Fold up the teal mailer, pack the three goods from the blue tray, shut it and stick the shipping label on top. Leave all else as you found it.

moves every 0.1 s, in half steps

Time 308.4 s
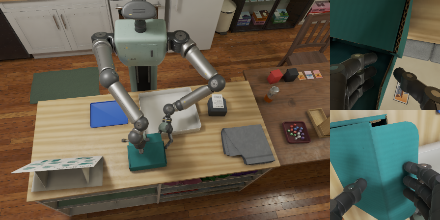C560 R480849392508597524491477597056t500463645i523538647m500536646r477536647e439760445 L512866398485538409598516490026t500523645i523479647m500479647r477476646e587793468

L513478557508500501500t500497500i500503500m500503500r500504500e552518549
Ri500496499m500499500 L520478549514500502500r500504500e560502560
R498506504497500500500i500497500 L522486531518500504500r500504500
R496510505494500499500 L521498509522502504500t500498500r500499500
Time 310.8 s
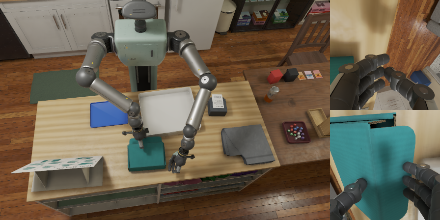C560 R479859399512598487487514598055t500463645i523536647m500535646r477536647e411756443 L527872360472587460522465409000t500507645i523497646m500493647r477494646e570776456

L439510490494516495500
L441510490497514495500t500497499m500504499
L450510499498510497500t500497498e465526485
L460508509
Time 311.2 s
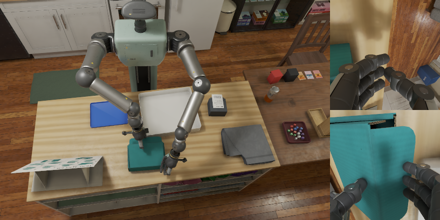C560 R479859399512598487487514598055t500463645i523536647m500535646r477536647e411756443 L516874358471587460513463408000t500507645i523497646m500493648r477494646e561779453

L467510516m500504498
L470508516
L479506512
Ri500499500
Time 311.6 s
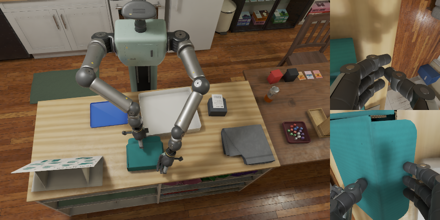C560 R479859399512598487487514598054t500463645i523536647m500535646r477536647e411756443 L511876360471587460513462408000t500507645i523500645m500493647r477494646e560780453

Rt500499500
hold
Lt500497499
R500500500497500500500t500501500i500498500r500499500 Lm500503499
R501504494487504499500
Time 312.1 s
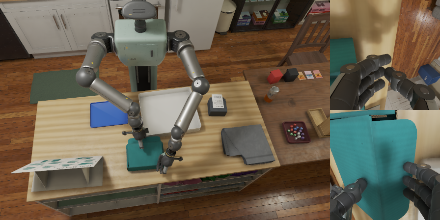C560 R479859399512598487487515598055t500463645i523536647m500535646r477536647e411756443 L511876360471587460513463408000t500507645i523500645m500493647r477494646e560780452

R499508488480506497500t500501500i500499500r500499500
R500512486480502497500t500504500i500497500m500498500r500498500
R501512484482500498500t500506499i500496500m500497500r500497500
R501510484482500498500t500505499 Lt500498499
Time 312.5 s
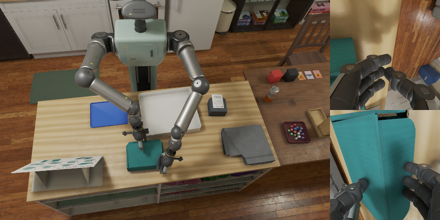C560 R480861395513595473490528595051t500466645i523537647m500535646r477534647e410757442 L511876360471587460513463408000t500507645i523500645m500493647r477494646e560780452

R501510484480500497500t500504500i500495500m500496500r500497500
R501510484478500496500t500503500 Lm500502499
R502512489478500496500t500502500 Lt500498498
R502516499475500496500e500510497
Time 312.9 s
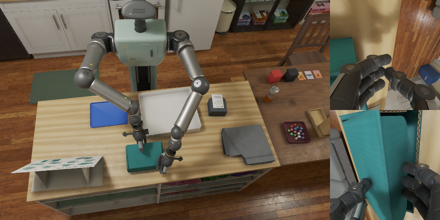C560 R480864392515590459490542590046t500470644i523534647m500533646r477533647e409759442 L511876360471587460513462408000t500508645i523500645m500494647r477494646e560780452

R499518508473500497500
R499518516476500497500
R497520517478500496500t500504500i500496500m500496500r500496500
R497518517482500498500
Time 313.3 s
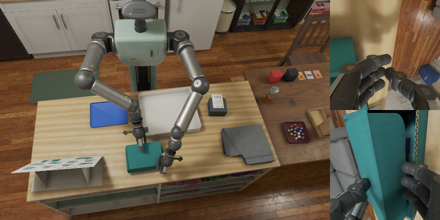C560 R480867394517581444491558581045t500469645i523533647m500532646r477532647e409761441 L511876360471587460513463408000t500508644i523500645m500494647r477494646e560780452

R497518517484500499500t500505499e501526494
R498516518t500506499e497526495
R498510518494500499500
Ri500501500r500498500
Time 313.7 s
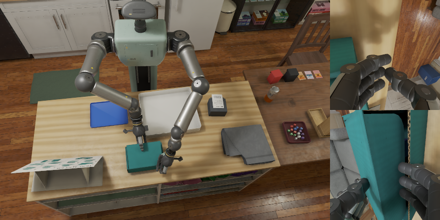C560 R479869396518576437492564576044t500468645i523528646m500529646r477529647e409764441 L511876360471587461513463408000t500508644i523500645m500494647r477494646e560780452

hold
hold
R499506506518500502500 Lt500497499
R499504506534500503500
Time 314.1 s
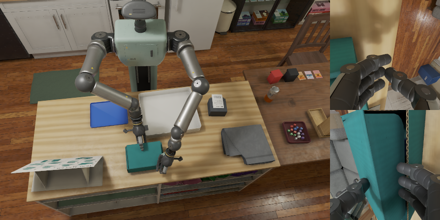C560 R479870397517579441491561579043t500468645i523527646m500528646r477528647e408764441 L511876360471587460513463408000t500508644i523500645m500494647r477494646e560780452

R499500506540500504500i500505501r500499499 Lm500502499
R499500506540500504500
R500498503541500505500
R498500501541500505500i500498500m500498500r500499500
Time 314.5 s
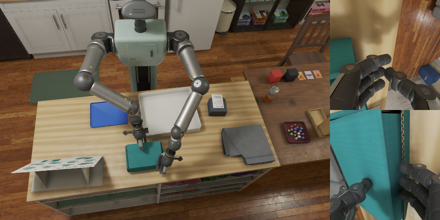C560 R479870398514593465490536593040t500471644i523531647m500529646r477528646e408763441 L510876360471587460513463408000t500508644i523500645m500493647r477494646e560780452

R499502506537500503500 L500500503
R500506510534500503500t500504499i500496499m500497499r500498500
R499510516530500504500t500502500i500498500m500499500r500499500
R498512518526500501500t500499500i500501500m500501500r500501500
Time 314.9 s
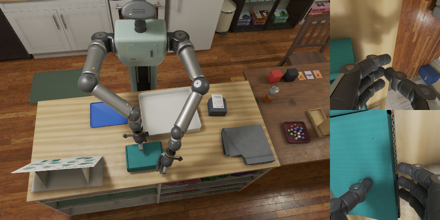C560 R479871399512599489490512599038t500472644i523527646m500527646r477527646e413765440 L510876360471587461513463408000t500508644i523499645m500493647r477494646e560780452

R497514520521498502500t500494501i500506501m500507501r500506501
R498514518518498502500t500490500i500509500m500509500r500509500
R499514516516500501500t500491500i500507500 Lm500503499
R498514511513500501500t500493500
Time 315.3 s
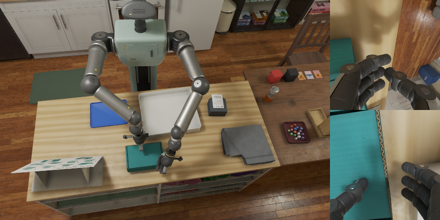C560 R479874402511599502489499599053t500463645i523535647m500534646r477534646e416768440 L510876360471587460513463408000t500508644i523499645m500493647r477494646e560780453

R499510508508500501500t500495500m500502500r500502500
hold
hold
Rt500497501
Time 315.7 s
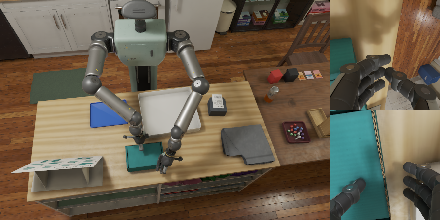C560 R479874403510599504490497599057t500461644i523536647m500536646r477536646e417768440 L510876361471587460513463408000t500508644i523500645m500493647r477494646e560781452

hold
Rt500498501
R496506505t500500501i500498500m500498500r500498500 L500496500
R488482504t500504501i500495500m500495500r500495500e504486502 L501480494
R478454501 L504456488
R477430499t500505500i500495500m500495500r500495500 L520420491t500504500i500493501m500497500r500494500
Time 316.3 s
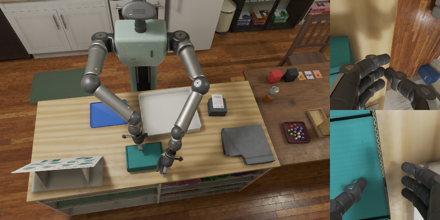C560 R477870402510599505489496599052t500463645i523533647m500533646r477533646e415764440 L511872359471587460513463408000t500508644i523498646m500493647r477494646e560778453

R470430502502504499500t500505500i500495500m500495500r500495500 L537400503500496500500t500515501i500483502m500488500r500485501
R441454500502530503500t500505500i500495500m500495500r500495500 L542428539508476501500t500521501i500482501m500483500r500484500
R412482496503556505500t500505500i500495500m500495500r500495500 L538478574517454503500t500519500i500480500m500483499r500483500
R395496494502566506500t500505500i500495500m500495500r500495500 L535498583521444502500t500512500m500487500e541482523
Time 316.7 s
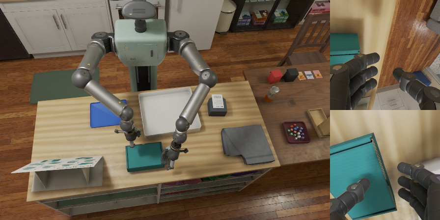C560 R465859402509599504511495599041t500468645i523527647m500527646r477527646e403759443 L520858366477589461530468410028t500524645i523480647m500479647r477479647e570769457

R391498494502570506500t500505500i500495500m500495500r500495500 L536498585522442504500m500493500e534484520
R395494494501570504500t500505500i500495500m500495500r500495500 L535496583522442504500i500497500
R395494494501570504500t500505500i500495500m500495500r500495500e432504521 L538498588522442504500t500501500
R394496496502570506500t500505500i500495500m500495500r500495500 L538498588521442502500
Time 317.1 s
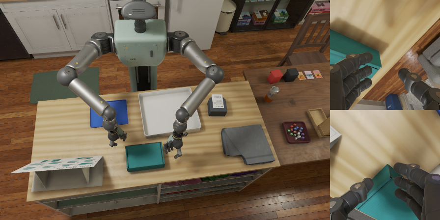C560 R441859400507600501561495579030t500474645i523521647m500521646r477521646e384760447 L528858385490594469567483428040t500530645i523473647m500472647r477472647e579766463

R397496497502568506500t500505500i500495500m500495500r500495500 L539498585521442502500t500499500
R398496494503568505500t500505500i500495500m500495500r500495500 L537498584522442504500
R398496494503568505500t500505500i500495500m500495500r500495500 L536498582522444504500
R394494492502570506500t500505500i500495500m500495500r500495500 L539498585524442503500e523496518
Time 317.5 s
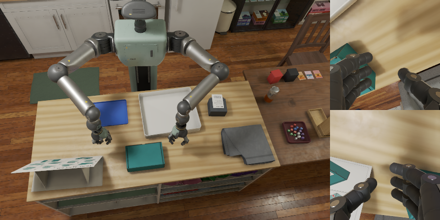C560 R418858398503600500593497538019t500479645i523515647m500515646r477515646e371763453 L536857403498598482592494461040t500529645i523473647m500472647r477472647e586766468

R405494494502564506500t500505500i500495500m500495500r500495500 L539498585522442504500e519482521
R440496498501540504500t500505500i500495500m500495500r500495500 L540498587522440504500e520472525
R481498504t500505500i500495500m500495500r500495500 L537498579521446502500e519476523
R500498503t500505500i500495500m500495500r500495500 L526500550514466502500e513490515
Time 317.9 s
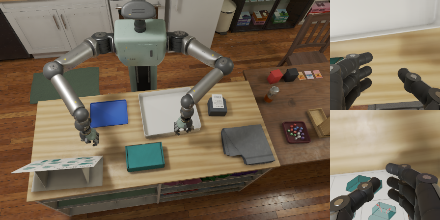C560 R404858398501600500600499508008t500484645i523510647m500510647r477510647e365764457 L544857422500600498600500503040t500529645i523473647m500472647r477472647e592761474

R503498500500500500500t500505500i500495500m500495500r500495500 L510500517
Rt500505500i500496500m500496500r500496500
Rt500505500
Rt500505500
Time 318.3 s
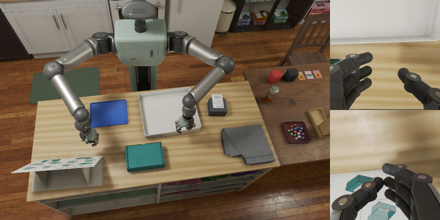C560 R404858397501600500600499508000t500490645i523505647m500505647r477505647e366764457 L546857424500600500600500508040t500529645i523473647m500472647r477472647e592761475

R501498504t500502499i500498499m500498499
Rt500506497i500497498m500495498r500497498
R502498503t500503498i500498499m500496498r500498499 L500498503
R502498503m500497499
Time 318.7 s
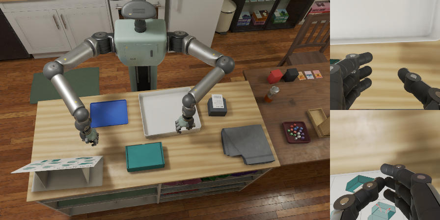C560 R404858397501600500600499508000t500492645i523503646m500506647r477503646e365764457 L545857424500600500600500508040t500529645i523473647m500472647r477472647e592760475

hold
hold
hold
B499507500
B498520500
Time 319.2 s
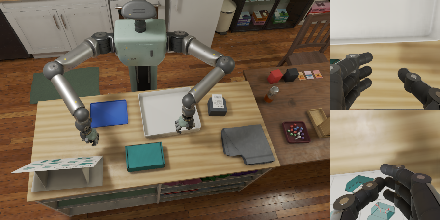C560 R405858398501600500600499508000t500491645i523502646m500506647r477503646e366764457 L546857424500600500600500508040t500529645i523473647m500472647r477472647e593760475

B498535499
R513494505500500503500 B497547499
B496555500
B495560501
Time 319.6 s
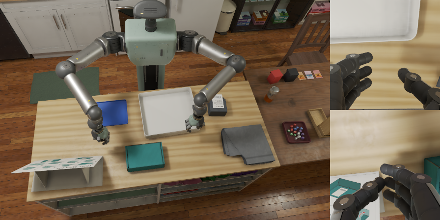C560 R424858401500600500600500508000t500491645i523502646m500506647r477503646e385763460 L565857427500600500600500508040t500529645i523473647m500472647r477472647e612761478

B495558500
B495554500
B496547500
B497537500
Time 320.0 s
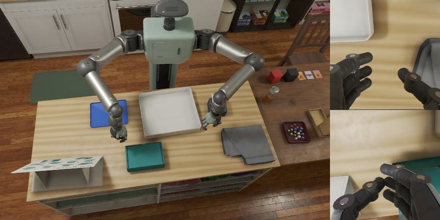C560 R448857405500600500600500508000t500491645i523502646m500506647r477503646e409764464 L589857431500600500600500508040t500529645i523473647m500472647r477472647e636760482

B499522500
B500509500
hold
hold
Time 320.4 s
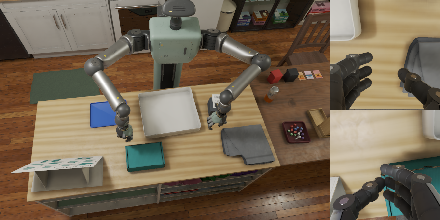C560 R454858405500600500600500508000t500491645i523502646m500506647r477503646e415764465 L595857431500600500600500507040t500529645i523473647m500472647r477472647e641760482

hold
hold
hold
hold
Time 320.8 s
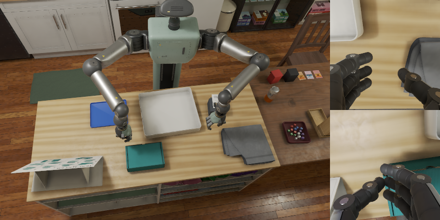C560 R454858405500600500600500508000t500491645i523502646m500506647r477503646e415764464 L594857431500600500600500507040t500529645i523473647m500472647r477472647e641760482

hold
hold
L524494547499500513500
L549492593497500527500
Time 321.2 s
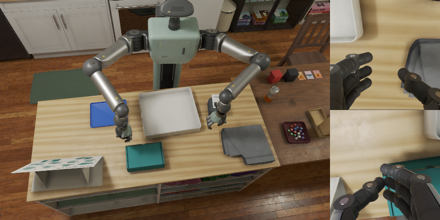C560 R453858405500600500600500508000t500491645i523502646m500506647r477503646e415764465 L596857435496600500600504507040t500529645i523473647m500472647r477472647e646761487

L563492612497500534500
L563492612497500534500
L558492609499500533500
L554492604500500532500
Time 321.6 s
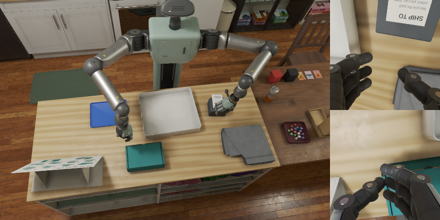C560 R454857406500600500600500508000t500491645i523502646m500506647r477503646e415764465 L609855458472596497596528507040t500529645i523473647m500472647r477472647e667773522

L555492605500500532500
L554494607499500533500
L555494608499500533500
L558494609500500532500e478520624
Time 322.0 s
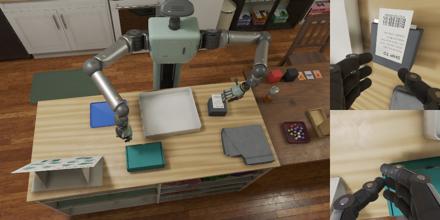C560 R454858405500600500600500508000t500491645i523502646m500506647r477503646e415764464 L621854481449586495586551506040t500529645i523473647m500472647r477472647e668788557

L556494607500500532500e479482601
L552492601499500530500e479462581
L532494563498500518500e487468544
L509498520
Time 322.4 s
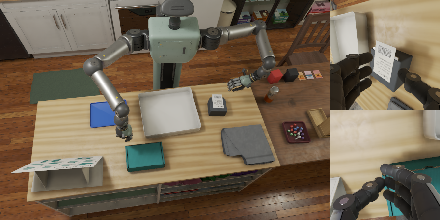C560 R454857406500600500600500508000t500491645i523502646m500506647r477503646e415764464 L631852501433574494574567506040t500529645i523473647m500472647r477472647e663783576

hold
hold
hold
hold
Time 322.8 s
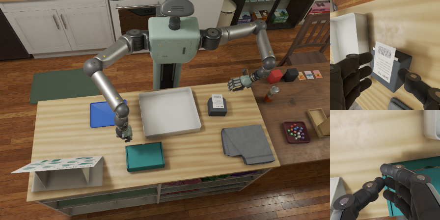C560 R454858405500600500600500508000t500491645i523502646m500506647r477503646e415764464 L631852500433574495574567506040t500529645i523473647m500472647r477472647e663782575

L500532503500504527500e513484459
L500568503498506556500e527480414
L502584503497506566500
L501580502498506563500t500499500i500501500m500502500r500501500
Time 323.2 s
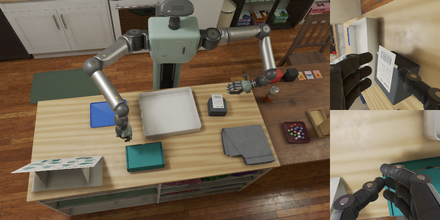C560 R454858406500600500600500508000t500491645i523502646m500506647r477503646e415764464 L630863501412548497548588502040t500529645i523473647m500472647r477472647e668781559

L488562501497504551500
L471546504498502538500
L460524506497500524500r500501500
L455508505499500513500
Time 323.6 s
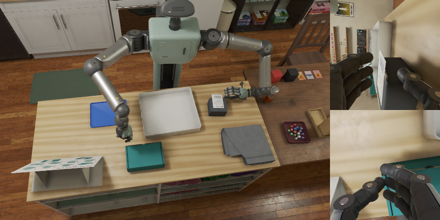C560 R454858405500600500600500508000t500491645i523502646m500506647r477503646e415764464 L625874501402519499519598500037t500529645i523473647m500474647r477473647e669790538

L453502504500500507500
L458502500501498504500t500498500i500501500m500502500r500501500
L474500499500498503500t500495500i500505500m500505500r500505500
L490498500t500495500m500506500
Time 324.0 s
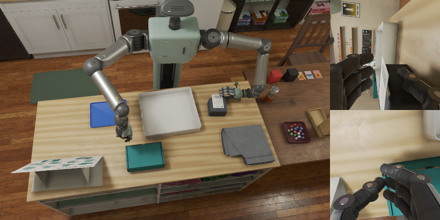C560 R454857406500600500600500508000t500491645i523502646m500506647r477503646e415764464 L617875501401514499514599500034t500527645i523475647m500476647r477475647e669790541

Lt500495500i500505500m500506500r500505500
Lt500495500i500505500m500506500r500505500
Lt500495500i500505500m500506500r500505500
Lt500495500i500505500m500506500r500505500
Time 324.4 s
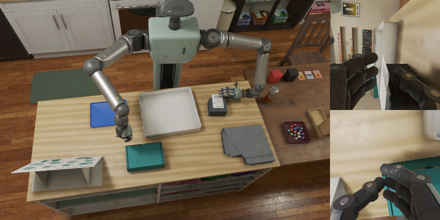C560 R454858405500600500600500508000t500491645i523502646m500506647r477503646e415764464 L617874501401514499514599500021t500521645i523481647m500483647r477481647e669790542

Lt500495500i500505500m500506500r500505500
Lt500495500i500505500m500506500r500505500
Lt500495500i500505500m500506500r500505500
Lt500495500i500505500m500506500r500505500
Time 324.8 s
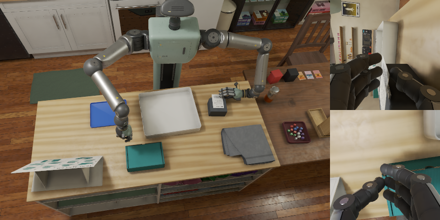C560 R454858405500600500600500508000t500491645i523502646m500506647r477503646e415764464 L617875501401514499514599500008t500516645i523487647m500490647r477487647e669790542

Lt500495500i500505500m500506500r500505500
Lt500495500i500505500r500505500
Lt500495500i500505500r500505500
Lt500495500i500505500r500505500
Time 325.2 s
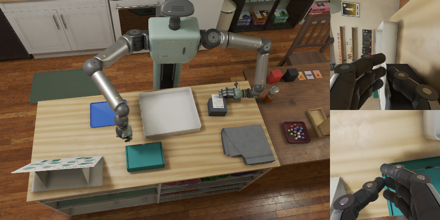C560 R454858405500600500600500508000t500491645i523502646m500506647r477503646e415764464 L617875501401514499514599500000t500511645i523492647m500494647r477492647e669790542

Lt500499500i500501500m500503499r500501500
Lt500496498i500501499m500505498r500502499
Lt500492496i500502498m500507497r500503498
Lt500491495i500503498m500507497r500504498
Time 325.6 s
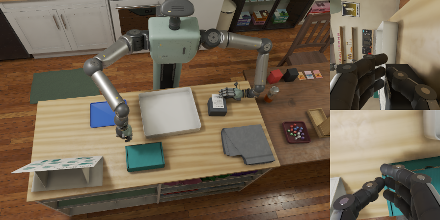C560 R454858405500600500600500508000t500491645i523502646m500506647r477503646e415764464 L617874501401514499514599500000t500509645i523495646m500494648r477494647e669790542

Lt500490496i500503499m500509497r500505498
Lt500491496
L500488500
L499474498m500509496
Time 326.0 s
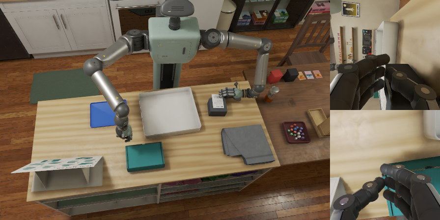C560 R454858405500600500600500508000t500491645i523502646m500506647r477503646e415764464 L617874501401514499514599500000t500508645i523498645m500494648r477495646e669789542

L499468498i500501500r500503499
L499466498m500510496r500502499
L499458496500500493500
L498448494500500486500
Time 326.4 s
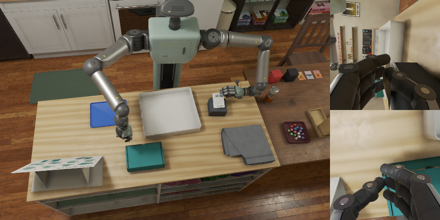C560 R454858405500600500600500508000t500491645i523502646m500506647r477503646e415764464 L617866500401516499516599500000t500508644i523499645m500494648r477497645e669785547

L497440495501500480500
L495438496499500478500
L497438495499500478500
L498442494501500480500
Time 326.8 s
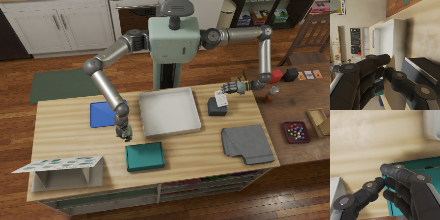C560 R454858406500600500600500508000t500491645i523502646m500506647r477503646e415764464 L617854498405532498532595500000t500508644i523499645m500494648r477497645e668777559

L498462497501500487500
L498486501
L498496501500502500500
hold
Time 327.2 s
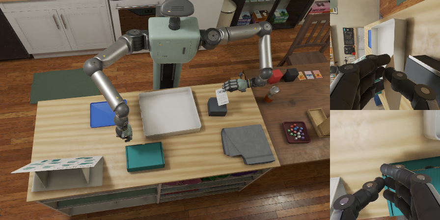C560 R454858405500600500600500508000t500491645i523502646m500506647r477503646e415764464 L617849498407538499538593501000t500508644i523499645m500494648r477497645e667775563

hold
hold
B501493500
B501479501
